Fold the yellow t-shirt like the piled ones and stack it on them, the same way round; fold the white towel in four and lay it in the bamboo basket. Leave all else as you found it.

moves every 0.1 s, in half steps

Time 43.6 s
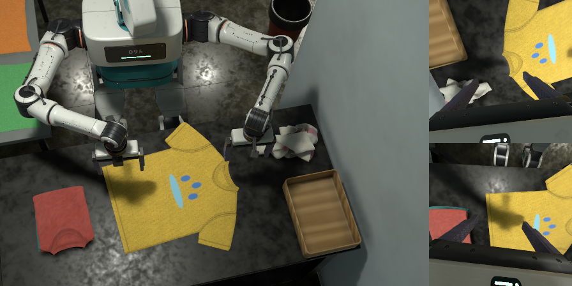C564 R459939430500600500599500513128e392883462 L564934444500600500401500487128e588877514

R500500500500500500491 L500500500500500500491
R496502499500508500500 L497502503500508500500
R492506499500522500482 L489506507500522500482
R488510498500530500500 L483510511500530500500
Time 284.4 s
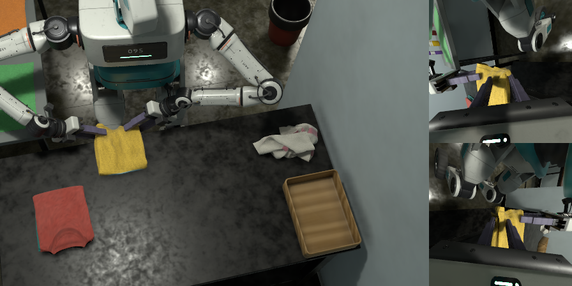C564 R436969477569568524568427508031e334885496 L461970483428568485565573518047e583906494

R500496500500500500490 L502498501
R500496500500500500490 L500496500500500500490
R500498500500500500490 L500498500500500500490
R500500500501500498490 L500498500500500500490
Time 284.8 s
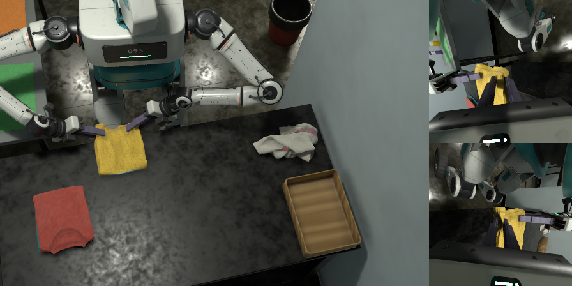C564 R436968477569568524568427508015e334885496 L461969483428568485565573518027e583906494

R500500500501500498492 L500498500500500500490
R500502500500500500494 L500500500500500500490
L501500498500500500492
L501500498500500500492
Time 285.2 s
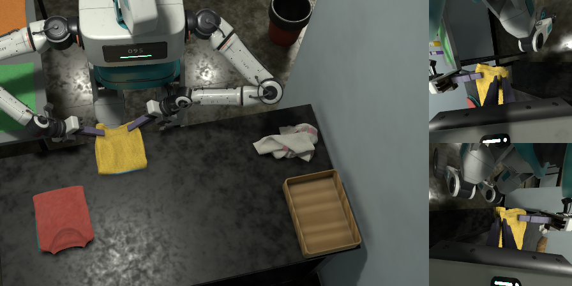C564 R436968477570567524568427508008e334885496 L461969483428567485565574518009e583905494

L503502499501500498495
hold
hold
hold
R500488496509500503500 L503492499510498502500
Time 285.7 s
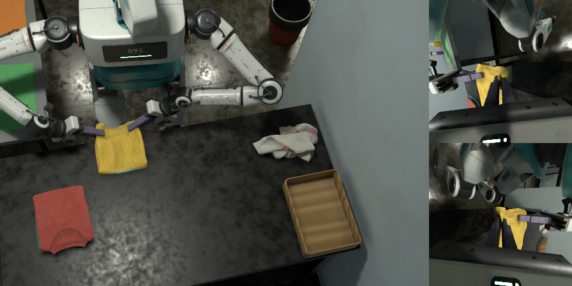C564 R436968477570567524568427508008e334885496 L461969483428567485565574518008e583905493

R500474494518500504500 L504478495522498504500
R501468492522500504500 L503470493526500505500
R501464492523502502500 L500464494525500507500
R501464492523502500500 L500464494525500507500
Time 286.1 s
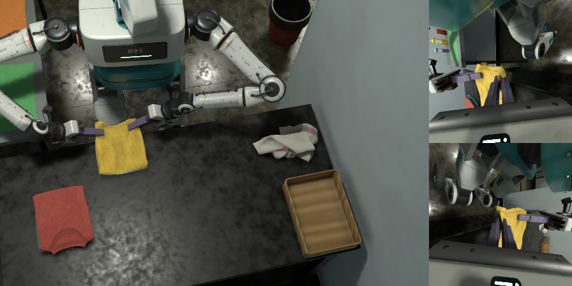C564 R436962476568565534570428497008e335885492 L461962482425566496562572531007e583893488

R501464492523502500500 L500466494524500509500e488416470
R501470492522502499500 L501470492522498508500e490436481
R501474492520502499500e510494480 L502474490521496508500e501472498
R501474492520502499500 L502476490518498509500e515516518
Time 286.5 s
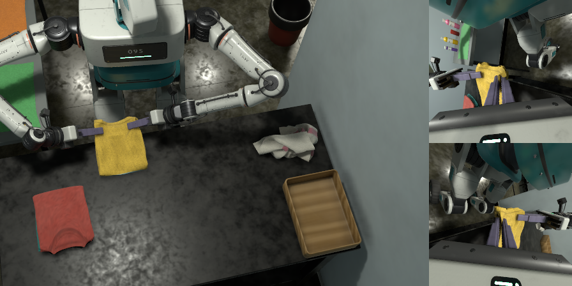C564 R436955474569558543569430484008e337884488 L462956480421561506557570544007e581880485

R502472490522504498500 L500472489522498510500e528550534
R502470488525506496500 L502468490525496514500e527554538
R501468485527508495500 L502466488527496514500
R502466484528508493500 L500464487526494516500
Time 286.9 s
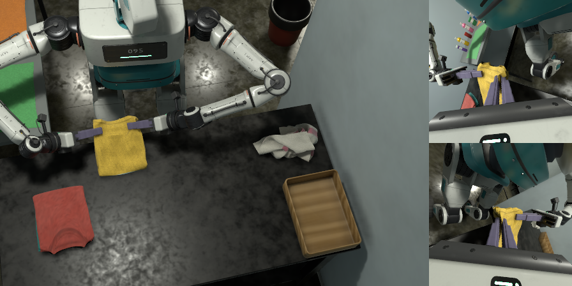C564 R436948471572548550566432468008e339884485 L462949477416552514550566557007e586890491

R500466483529510491500 L499466485524492515500
R500466483529512491500 L500466483524492515500
R500468483528514493500 L501466481526492516500
R501468481528514493500 L501468481526492516500
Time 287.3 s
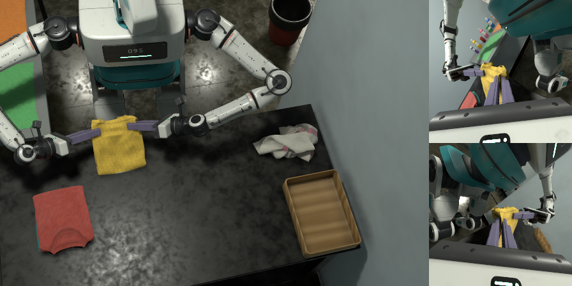C564 R437942468578534552560437451008e340885483 L462942474410540517540560569007e588896495

R501468479528514493500 L501468481524490515500
R501470479530516494500 L501470481524488515500e502528518
R499470480529516496500 L501470479525488514500e499534519
R498470478529516496500 L498470476525488514500e498534516
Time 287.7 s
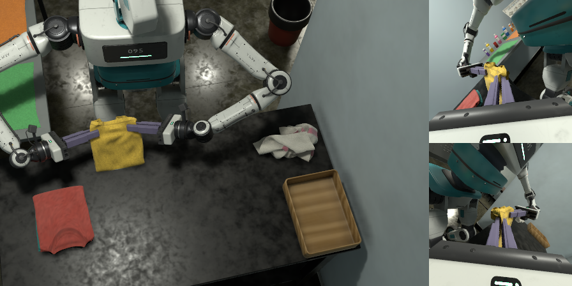C564 R437934463586517548550449430007e340886484 L462934469404525516527547584007e588902499

R496472475531518497500 L496472477525488514500e497530514
R495472474530520499500 L495472474525486514500e495530513
R491472473530520499500 L493472472526486512500e493530512
R491472471530520500500 L491472471526486512500e493530512
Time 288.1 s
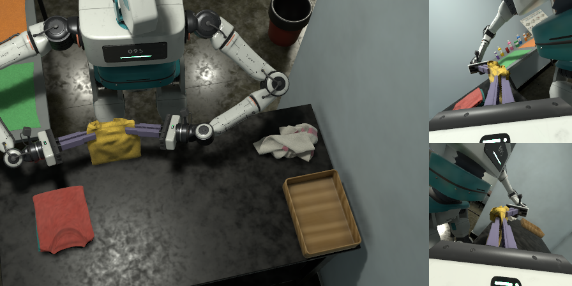C564 R435927457592506538538467413007e338886486 L461928463401513510514532594007e587909501

R490474471530522500500 L490474471526484512500e493528512
R487474472527522502500 L489474472524484511500e492524510
R485474471527522502500 L487474472522484508500e493522508
R486474469525522503500 L488476470521484508500e492520505
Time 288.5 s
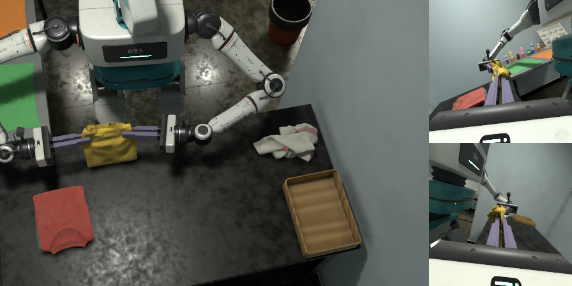C564 R433922451597501525525485404007e335884492 L459923458400505502503517599007e585914503

R484478468522522504500 L486478469519484507500e490518503
R483478470520522503500 L483478470519484507500e489516500
R480478469518522503500 L481480471518484504500e489510494
R477478470516520504500 L479478471516482504500e490504488
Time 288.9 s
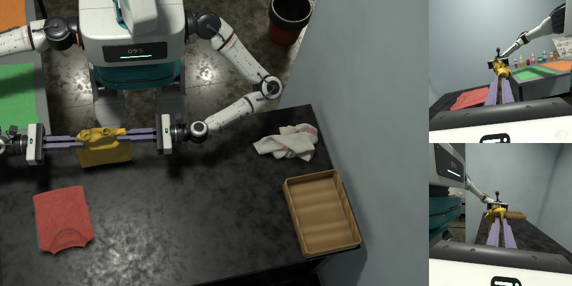C564 R429917444600500506506503400007e332882500 L455917450401501489489500599007e582918502

R471480468515520506500 L473478469514482503500
R468480467515522506500 L469480469514484503500
R465480468515520506500 L465480468515484501500
R462482469512518507500 L462482469515482501500
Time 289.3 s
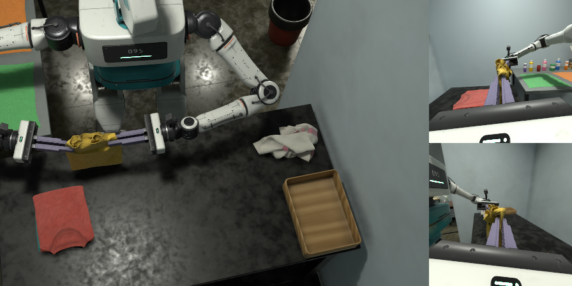C564 R422912437600505492491515402007e330881508 L448913443403500476476489597007e579914495

R459486466511518506500 L462484469513484500500
R461488468511518506500 L462488469511486500500
R462492469508518507500 L465494468509486499500
R464494470506516507500 L466498470509486499500
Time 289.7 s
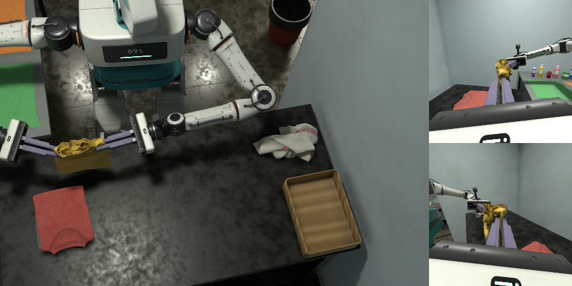C564 R414910430597511479477521405007e329880513 L439910436406502466466481592007e574902483

R465496468507516505500 L468500471509488499500
R466500470509514505500 L471504470507490498500
R468502471506514507500 L470504472507490498500
R468504471506512507500 L470504472507490498500
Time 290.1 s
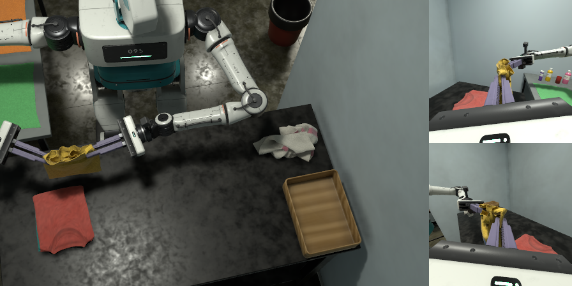C564 R407909424594516471468525409007e329879515 L433910431409504459460476588007e566896474

R467504473504512506500 L471506474507490498500
R469506474504512506500 L471508474505490498500e458474474
R471506474504510506500 L473508475504492500500e462468475
R471508474505510504500 L473510475504494500500e461478479
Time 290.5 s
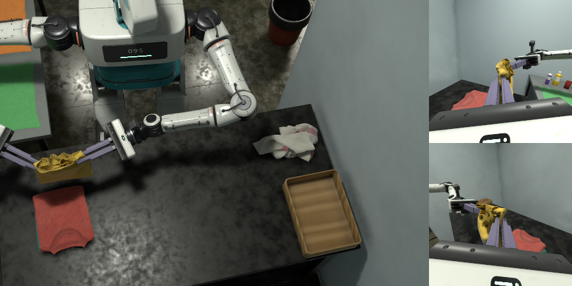C564 R400910417590522463458526413007e329879515 L425911425412506453453472584007e557890469

R471508474503510503500 L473510475505494498500e461490483
R470508476502508505500 L474510478503494497500e463496486
R472512477502508505500 L476512478503494499500e468496488
R475510480500508504500 L479514482503494499500e469502491
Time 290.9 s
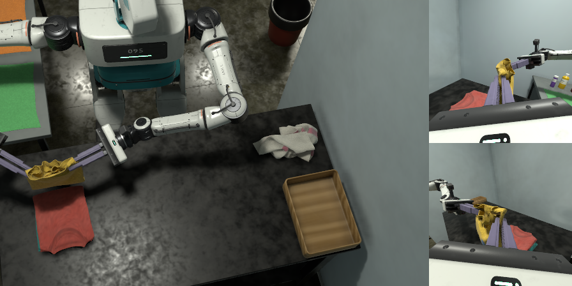C564 R394912413588525459453527416007e329879513 L420913420414508450450471582007e549889466

R485506488 L489508489e481502495
Le496498499
hold
hold
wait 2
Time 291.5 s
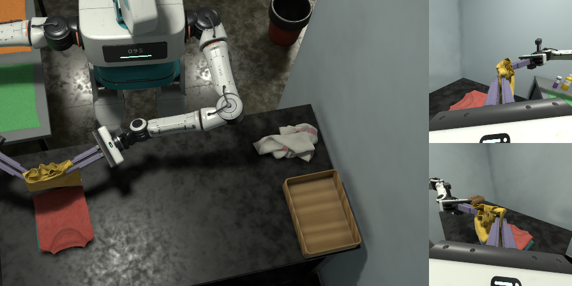C564 R392913411586526457451526417007e329879513 L417914418415508449449470580007e547890465

R500508496504504501500 L502508494504496500500
R500518489507506505500 L504516489509492499500
R500522487507506505500 L505520487511490500500
R501522485507508505500 L507524486513490499500
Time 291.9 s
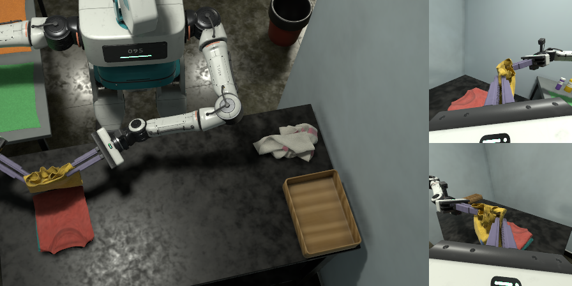C564 R392916409585529456449528419007e330879512 L417916417416511446446467577007e545889464

R502524484509508505500 L508526484513490499500
R503524482511506506500 L507526481513490499500
R503524480511506506500 L508526479515490499500
R504524478510508508500 L508526479517490500500e479466492
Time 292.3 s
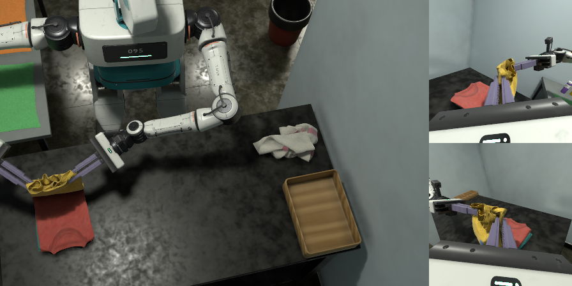C564 R393922405582536455444532424007e330880508 L419922412421517441440459569007e543888464

R505522476512508509500 L508526478518490498500e468432488
R503524475514506507500 L509524476516490497500e457416490
R503524474514506507500 L510526474516490497500e448412496
R506522472514506509500 L512524474516490497500e440414501
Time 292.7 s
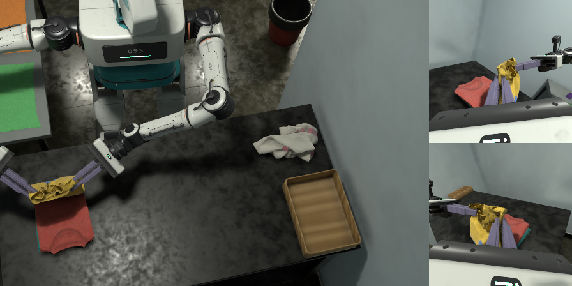C564 R395927400578545456439536430007e332880502 L420927407425525439436452559007e534873462

R505522474514506509500 L512524473518490498500e440420507
R505522474512504507500 L512522473518490496500e438432511
R505524474512504507500 L512524474518490496500e444448513
R503522474512504507500e516492463 L512524474518490496500e450460513
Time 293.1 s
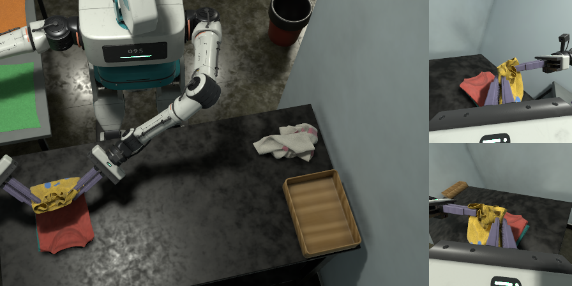C564 R397932394574553459436540435007e334881494 L422932402429533438432446549007e522859464

R503520475512504507500 L511522476518492498500e460472511
R502518477512504507500 L511522476518492498500e469482508
R504520478512502507500 L510522478517494496500e476490506
R504518478511502506500 L510520480516494497500e482496504
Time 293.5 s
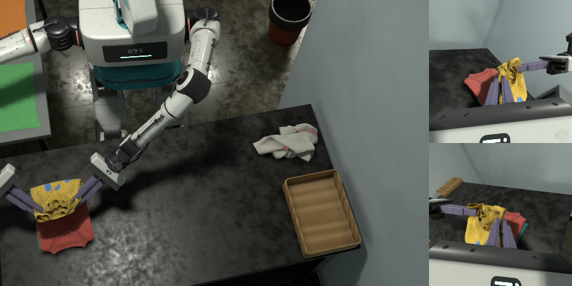C564 R398936389571560464433543439008e338879486 L423936396433542439429441538007e516856465

R503518482509502505500 L509520482516494497500
R500514483509502503500 L508518484514494497500
R500510489 L508512490
R498504495501502503500
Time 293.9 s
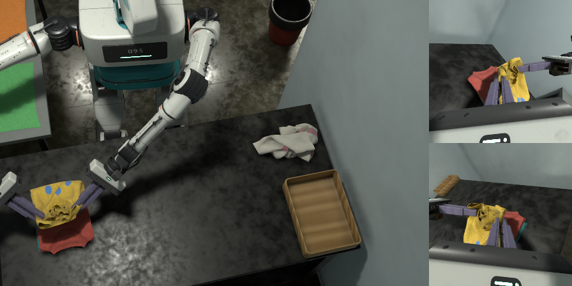C564 R399939386570563467432545442008e342879480 L424939393435547441427439531007e514857465

hold
R496498500
hold
L504502501
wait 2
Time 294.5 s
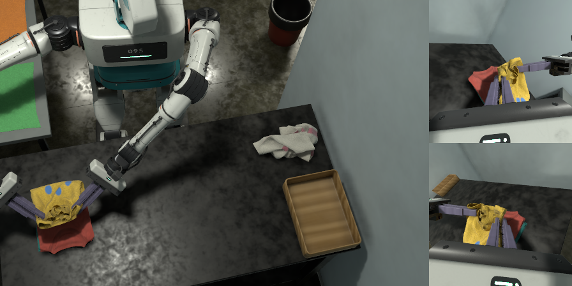C564 R399939386570564467432545442008e341879480 L424939393435547441427439531007e514857465

hold
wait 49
R496506494502502501500 L506510496507498498500
R496512488506502502500 L508516490514496497500
R499516485507502505500 L509518486516496497500
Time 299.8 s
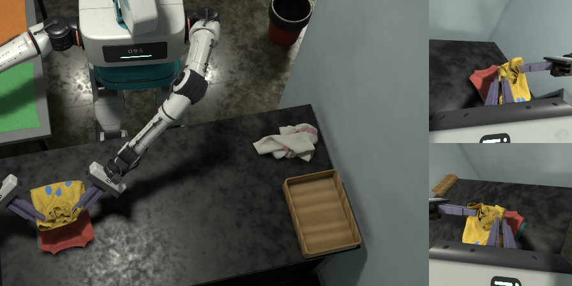C564 R399941384569565468431546444008e343879479 L425941391436551443426438526007e514858465

R499516485507502505500 L509520486516496497500
R499520485509502503500 L509522486518496498500
R500522483509502503500 L507524486518496498500
R500522483511502504500 L507524486517496500500
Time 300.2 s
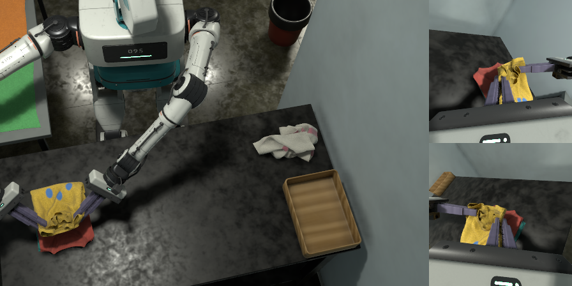C564 R400945381568568472430548447008e347880472 L426945388437557447426436518007e514862464

R497522484511502506500 L509524488519498501500
R499524487511500506500 L509526488519498501500
R499524487511500504500 L509526488519498501500e507542492
R499524487513502505500 L508526490519498501500e507546492
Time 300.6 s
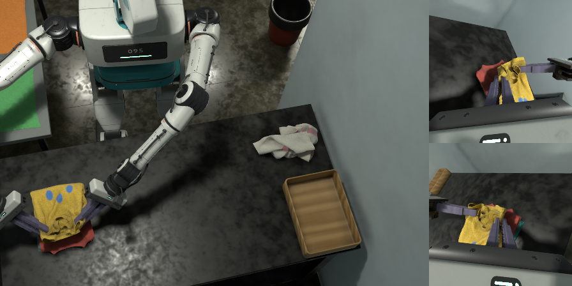C564 R401950378566572479429551451008e355882465 L426950385437563455427432507007e515870462

R498524489512502507500 L511526489519498501500e505544498
R497524490512502507500 L510526491519498501500e501546498
R497524490511502504500 L509526493518500503500
R497520490511500504500 L509524493516500502500
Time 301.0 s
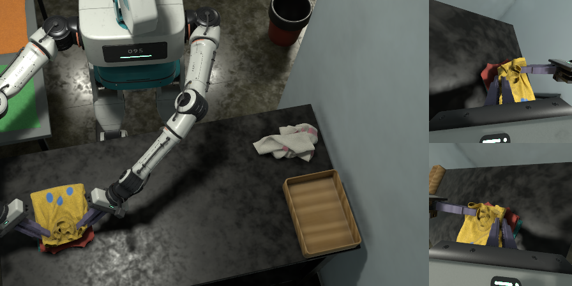C564 R402955376564575486428554457008e363885459 L427955383435567463428430498007e515881462

R496518494509500505500 L508522496515500501500
R495512496505502504500 L507514498
L506510500
hold
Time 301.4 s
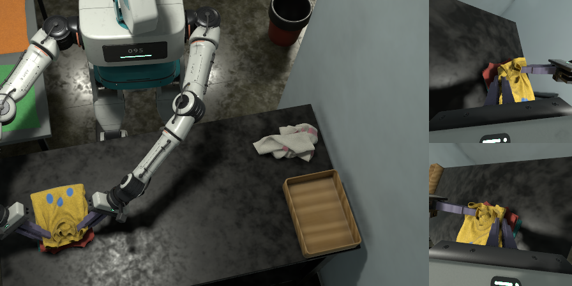C564 R402956375563577489427554458008e370887455 L427956383434568466429429495007e513886463

hold
hold
hold
R493502495500500504505 L509506499501498496506
R491498495500498504513 L509502499501498496513
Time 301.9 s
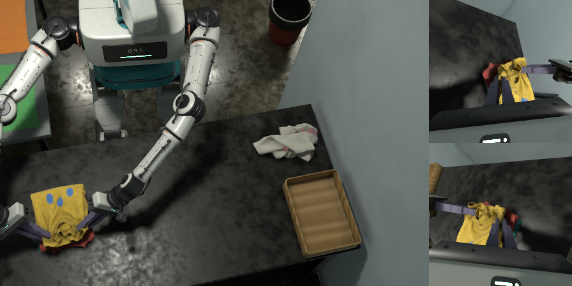C564 R402956375563577490427554458008e370887455 L427956383435567466430429495007e514885463

R491496495498500506500 L511502500e507496498
R491496497498502506511 L513500500501500496515e510498497
R493494497499502504500 L513500505e516498497
R487498495499502504500 L515500506e520494497
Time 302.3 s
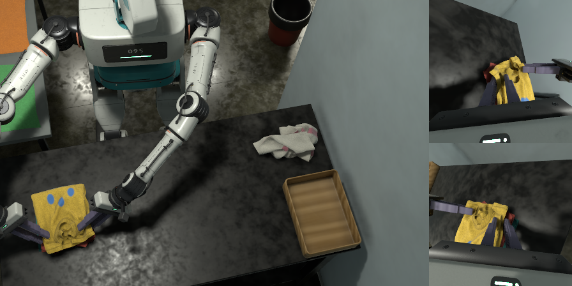C564 R399955374560579488425551458021e369886455 L430956383436569466429430494022e516884462

R481500495498502506500 L519500505e525496496
R477500494495502507500 L523500506e529496496
R475500493493504508500 L527500508e537494499
R473500492493504508500 L529500509e539494499
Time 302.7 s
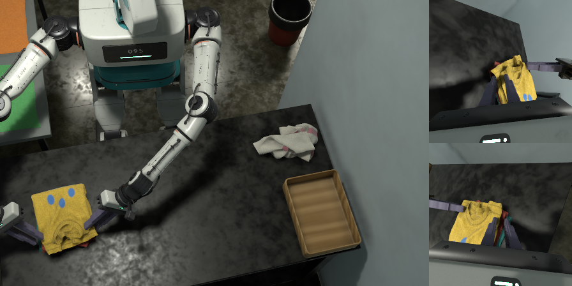C564 R394955373555582483421545458021e367884457 L435955385436569466428430494022e523883461

R471498491493504506500 L529498509e533494497
R469498491493502506500 L528498510e534492500
R467492490493502506500 L531494509499498497500
R467486492493504508500 L534488511498498495500
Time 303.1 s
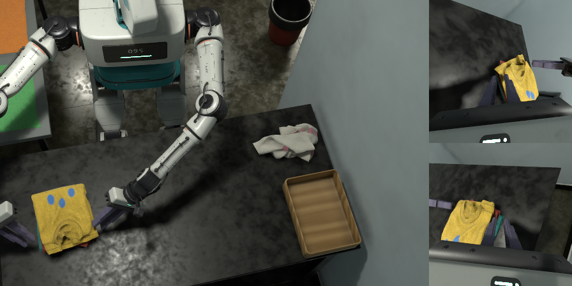C564 R388954371552583479419540458021e364883458 L441955386436569465428431494022e531880461

R465474498493504508500 L532474516497498490500
R466464506493504506500 L530464522497498486500
R466454517495506509500 L527456531496496477500
R469452525497506509500 L523454536496494475500e470384523
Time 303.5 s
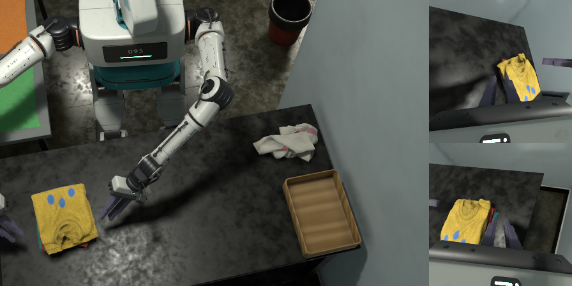C564 R381947372545585473415533459021e355876464 L448947391445574462421439495022e533862463

R482468519498502506500 L515468523498496482500e479430518
L506492507
hold
L500502500500500500500
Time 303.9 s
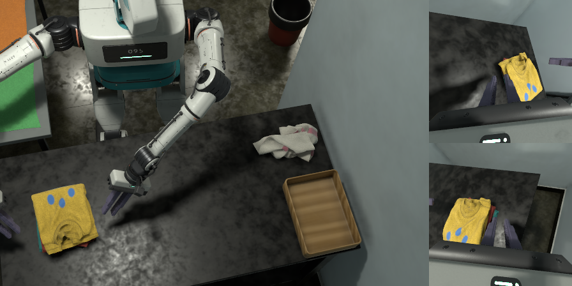C564 R378943375543586472413530460021e352873468 L450944394452578460417445493022e530853466

hold
hold
R507496509504502506500 L517496511503498497503
R516492521508504514497 L537490522508496495505
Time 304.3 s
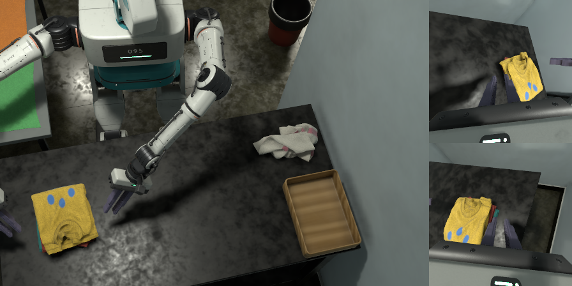C564 R379943375541587473413529461021e352872468 L451943395453579460416446493022e531852466

R522488527509504516500 L550486527509494493500e534476513
R527490529510502514500 L553488528510494491508e542482513
R531492533510502514500 L556488532510494491500e550488514
R534492536510502514500 L560488535509494493500e558490517
